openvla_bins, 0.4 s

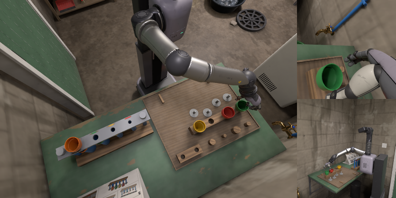R 481 20 760, 2 35 94, 85 49 -21, 72, tips 12 -3 105, 20 81 105, 5 82 106, -8 34 56. Base. Camera 869, -3 -36 -93

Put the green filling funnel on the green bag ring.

128 128 129 128 128 128 227 128 128 128 128 128 128 128 128 128 128 128 128 128 128 128
